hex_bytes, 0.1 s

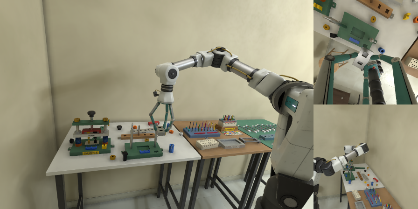R 64 342 725, 0 100 0, 98 0 21, 39, tips 0 -34 199, 16 13 198, -20 12 198. Base. Camera 515, 3 28 96, 100 -10 0

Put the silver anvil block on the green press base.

82A7907BF80D80E9A2DDB800800800800800800800800800800800800
